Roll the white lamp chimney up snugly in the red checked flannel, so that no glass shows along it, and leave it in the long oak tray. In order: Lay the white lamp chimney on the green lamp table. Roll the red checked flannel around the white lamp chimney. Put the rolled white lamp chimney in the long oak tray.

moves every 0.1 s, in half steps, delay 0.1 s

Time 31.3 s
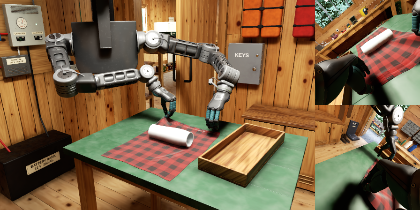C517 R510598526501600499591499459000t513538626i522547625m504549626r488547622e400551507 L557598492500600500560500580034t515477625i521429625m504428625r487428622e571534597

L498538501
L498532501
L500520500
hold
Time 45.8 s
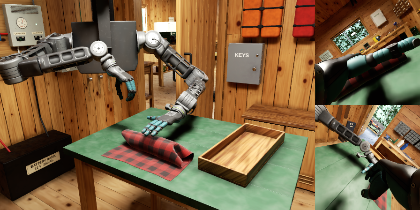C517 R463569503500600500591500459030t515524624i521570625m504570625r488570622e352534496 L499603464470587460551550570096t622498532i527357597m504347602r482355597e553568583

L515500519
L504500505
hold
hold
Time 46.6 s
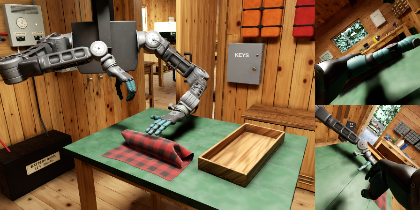C517 R463569503500600500591500459030t515524624i521570625m504570625r488570622e352534496 L501605467470587460552550569096t622498532i527357597m504347602r482355597e555566587

L489526483
L482518474
L470512460
L462510449
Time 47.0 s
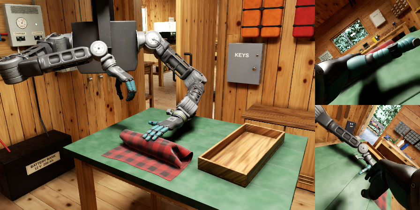C517 R463569503500600499591500459030t515524624i521570625m504570625r488570622e352534496 L498609462470586459552551569096t622498532i527356597m504347602r483352594e551570584

L454510439
L452508434
L449508430
L448506432
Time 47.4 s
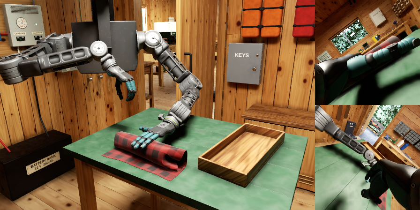C517 R463569503500600499591500459030t515524624i521570625m504570625r488570622e352534496 L488610449470586459552551569096t622498532i527357597m504347602r483353595e543574571

L449506436504500502500
L451506439505500503500
L457506447507498505500
L466504458507498505500
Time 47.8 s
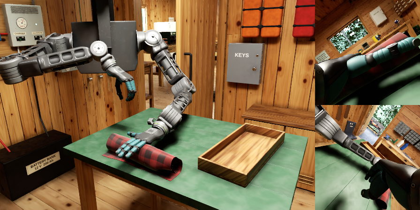C517 R463569503500600499591500459030t515524624i521570625m504570625r488570622e352534496 L477609435469586460552550569096t622498532i527357597m504347602r482355597e532574557

L479494473e481488469
L489478486503500503500e498486481
L499458496504500499500
L503442500511500494500
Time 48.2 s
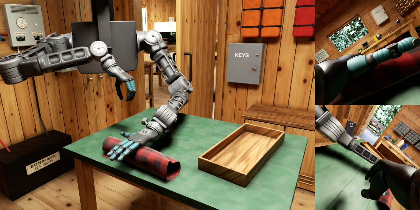C517 R463569503500600500591500459030t515524624i521570625m504570625r488570622e352534496 L473607430468587462550549571096t622498532i527357597m504347602r482355597e527572550

L507440502517502486500
L510446502524502478500
L514448504527500476500
L514450504528500475500
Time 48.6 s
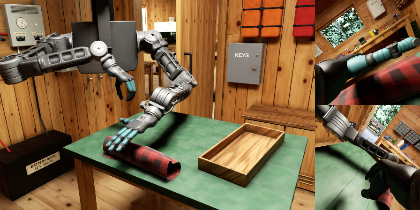C517 R463569503500600500591500459030t515524624i521570625m504570625r488570622e352534496 L475594431479595476556532576096t622498532i527357597m504347602r482355598e531564545

L512454506528502475500
L511456504527502476500
L508464504522500482500
L505476503516500487500
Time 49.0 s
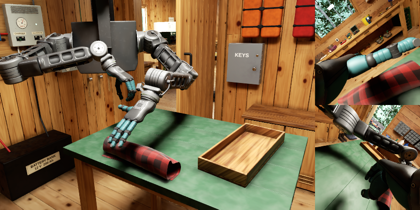C517 R463569503500600499591500459030t515524624i521570625m504570625r488570622e352534496 L478585433496600495560506580096t622498532i527357597m504347602r482355598e531553536

L504490502
hold
hold
hold
hold
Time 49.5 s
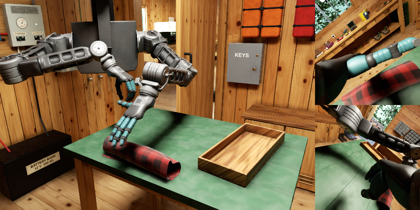C517 R463569503500600500591500459030t515524624i521570625m504570625r488570622e352534496 L479583433500600500560500580096t622498532i527357597m504347602r482355598e529549533

Lt496507516i498513513m500522516r503524518
Lt480515547i494543528m500552523r505543524
Lt455517570
Lt426509570
Lt410495549i499510504r501507502
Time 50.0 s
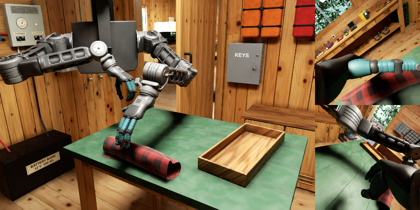C517 R463569503500600500591500459030t515524624i521570625m504570625r488570622e352534496 L479583433500600500560500580096t605513575i522390622m504390624r487392620e529550533

Lm500503500
hold
Lt490496501
L500502500
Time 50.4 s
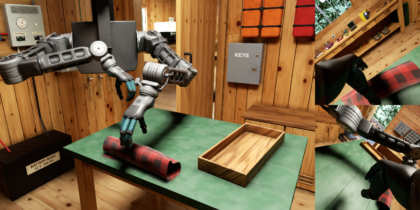C517 R463569503500600500591500459030t515524624i521570625m504570625r488570622e352534496 L479583433500600500560500580094t517509624i521400625m504399625r488399622e529550533

L498512501500504500500
L500526503500508500500
L500546503500510500500
L501560502499508498500
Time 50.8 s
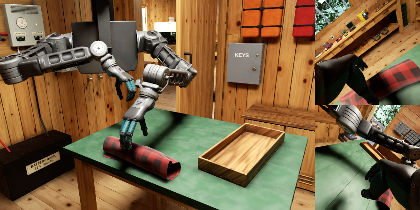C517 R463569503500600500591500459030t515524624i521570625m504570625r488570622e352534496 L479585433500600500562500578092t515507624i521400626m504400625r488399622e529550533

L500562500
L500554500500502500500
L500538500
L502522499
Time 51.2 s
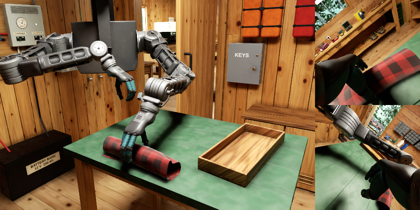C517 R463569503500600500591500459030t515524624i521570625m504570625r488570622e352534496 L479596434500600500565500576092t515507624i521400626m504400625r488399622e527555534

L500510500
hold
hold
hold
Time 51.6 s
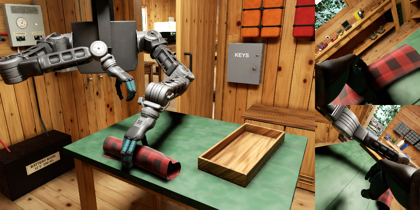C517 R463569503500600500591500459030t515524624i521570625m504570625r488570622e352534496 L479601434500600500565500576092t515507624i521400626m504400625r488399622e526556535

Lt500495500i500505500m500506500r500504500
hold
Lm500506501r500504500
Lt499496500i500504500m500506501r500504500
Lt499496500i500504500r500504500
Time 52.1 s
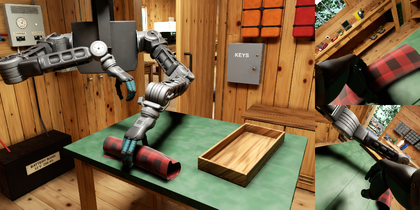C517 R463569503500600500591500459030t515524624i521570625m504570625r488570622e352534496 L479601434500600500565500576082t515502625i521405626m504406625r488403622e526556535

Lt500496500i500504500m500505500r500504500
Lt500496500i500504500m499505500r500504500
Lt500496500i500504500m499505500r500504500
Lt500496500i500504500m500505500r500504500
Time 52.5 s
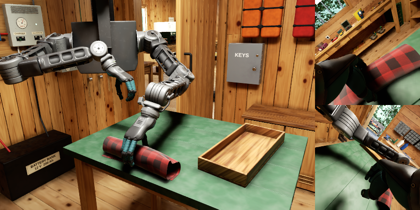C517 R463569503500600500591500459030t515524624i521570625m504570625r488570622e352534496 L479601434500600500565500576071t515498625i521410626m504412626r488408622e526556535

L500500500t500496500i500504500m500505500r500504500
Lt500496500i500504500m500505500r500504500
Lt500496500i500504500m500506500r500504500
Lt500495500i500504500r500505500
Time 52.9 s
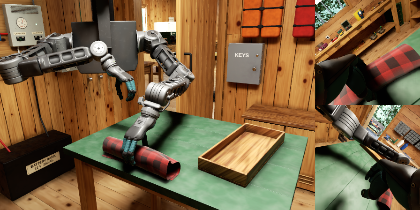C517 R463569503500600500591500459030t515524624i521570625m504570625r488570622e352534496 L479601434500600500565500576064t515495624i521415626m504417626r488413622e526556535

Li500504500m500506499r500505500
Lt500499500i500505500m500501499r500505500
Lr500505500
Lt500499500i500505500r500505500
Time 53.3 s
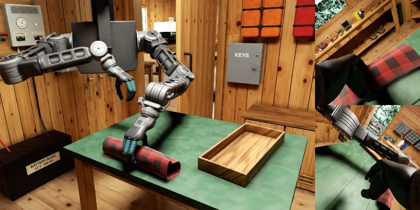C517 R463569503500600500591500459030t515524624i521570625m504570625r488570622e352534496 L479601434500600500565500576063t515497624i521419626m504418626r488418622e526556535

Lr500505500
Li500505500r500505500
Li500505500r500505500
Li500506499r500505500
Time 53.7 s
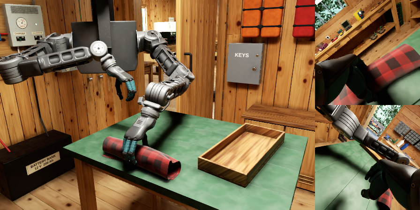C517 R463569503500600500591500459030t515524624i521570625m504570625r488570622e352534496 L479601434500600500565500576064t516499624i521421626m504419625r488420622e526556535

Lt499497500r500506499
Li500506499
Lt500491501i500503500m500501500
Lt500481500i500509499m500504499r500502499
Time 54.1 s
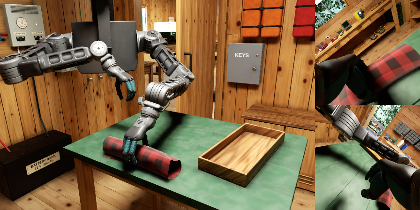C517 R463569503500600500591500459030t515524624i521570625m504570625r488570622e352534496 L479601434500600500565500576064t516500624i521423625m504419625r487423622e526556535

Lt501470499i500514498m500507499r500504499
Lt501469498i500516497m500507499
Lt501469498i500517497r501504500
hold
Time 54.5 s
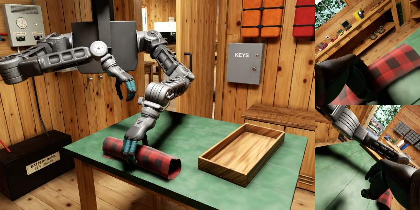C517 R463569503500600500591500459030t515524624i521570625m504570625r488570622e352534496 L479601434500600500565500576061t516498624i521422626m504421625r487422622e526556535

Lm500506499
hold
hold
Lr500504499
hold
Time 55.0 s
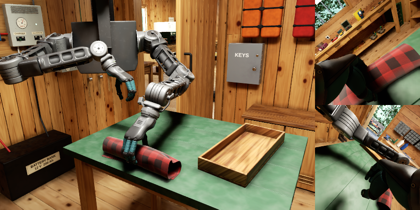C517 R463569503500600500591500459030t515524624i521570625m504570625r488570622e352534496 L479601434500600500565500576061t516498624i521422626m504421625r488421622e526556535

hold
L500490500
L500480500
L502466499
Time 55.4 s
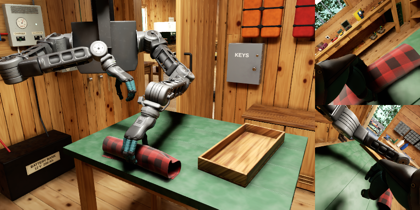C517 R463569503500600500591500459030t515524624i521570625m504570625r488570622e352534496 L479600434500600500565500576061t516498624i521422626m504421625r488421621e527556535

L502454499e512478493
L500446497
L500448500
L497460500
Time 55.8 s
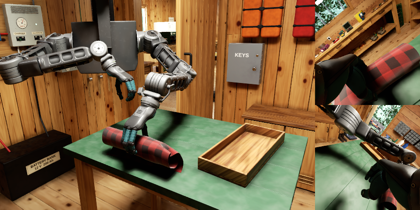C517 R463569503500600500591500459030t515524624i521570625m504570625r488570622e352534496 L479590434500600500565500576061t516498624i521422626m504421625r488421621e529552534

L500472500
hold
L500494500
hold
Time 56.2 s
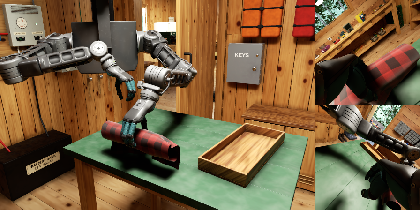C517 R463569503500600500591500459030t515524624i521570625m504570625r488570622e352534496 L479586434500600500565500576061t516498624i521422626m504421625r488421621e529550533

hold
hold
hold
hold
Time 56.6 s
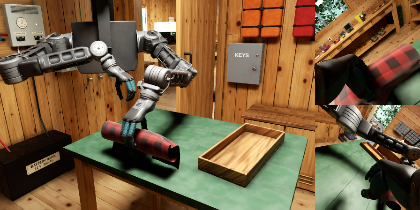C517 R463569503500600500591500459030t515524624i521570625m504570625r488570622e352534496 L479586434500600500565500576061t516498624i521422626m504421625r488421621e529550533

hold
hold
hold
hold
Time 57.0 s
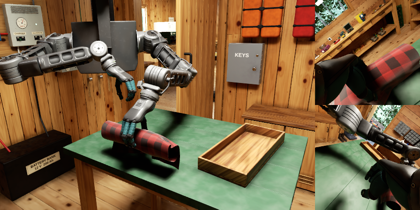C517 R463569503500600500591500459030t515524624i521570625m504570625r488570622e352534496 L479586434500600500565500576061t516498624i521422626m504421625r488421621e529550533

hold
hold
L510492500500496500500
L522484498500490500500
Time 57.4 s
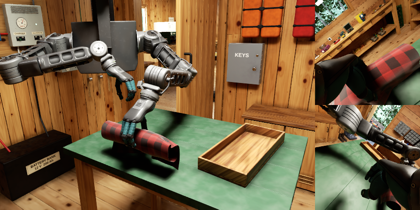C517 R463569503500600500591500459030t515524624i521570625m504570625r488570622e352534496 L479585434500600500565500576061t516498624i521422626m504421625r488421621e529550533

L542474497499484498500
L554464497497476500500
L570456498497470500500
L578454499497466500500
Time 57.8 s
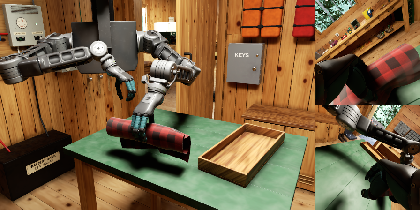C517 R463569503500600500591500459030t515524624i521570625m504570625r488570622e352534496 L488580433500600499553501584061t516498624i521422626m504421625r488421621e534549535

L584460496497464500500
L584470496497464500500
L584480496497462500500
L584490496497462500500
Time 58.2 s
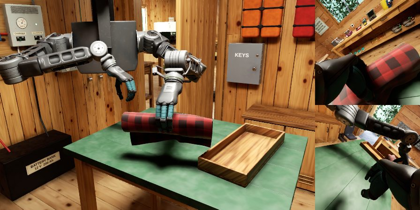C517 R463569503500600500591500459030t515524624i521570625m504570625r488570622e352534496 L506572433501600497529503596061t516498624i521422626m504421625r488421621e541546540

L586496498497464500500e528492522
L586498498496464498500e525492521
L587498497496464498500e519494518
L584498496497464500500e516492513
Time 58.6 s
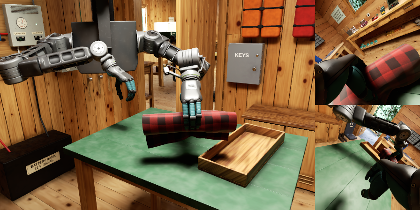C517 R463569503500600500591500459030t515524624i521570625m504570625r488570622e352534496 L525571432502600495502505600061t516498624i521422626m504421625r488421621e547545544

L586498498497464500500
L586496498497464500500
L587498497497462500500
L584498496496462498500
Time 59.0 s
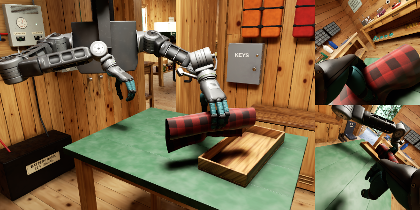C517 R463569503500600500591500459030t515524624i521570625m504570625r488570622e352534496 L543571432504600493475507597061t516498624i521422626m504422625r488421621e550544547

L584498496496464498500
L587498497497464500500
L587500497497466500500
L586504495497468497500
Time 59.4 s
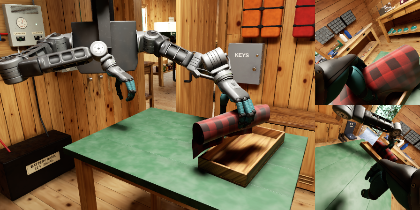C517 R463569503500600500591500459030t515524624i521570625m504570625r488570622e352534496 L562572431506600492450509586061t516498624i521422626m504422625r488421621e550542546

L584510496497470497500
L583510498497472500500
L577510497497476500500
L564508497499480498500
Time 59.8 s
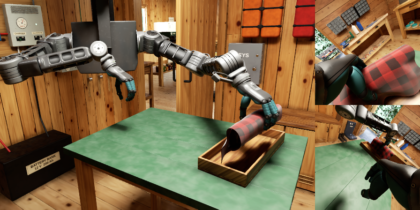C517 R463569503500600500591500459030t515524624i521570625m504570625r488570622e352534496 L580574431508599492433511573061t516498624i521422626m504422625r488421621e548540543

L546506497499486498500
L529504497499492498500
hold
L506498501500498500500
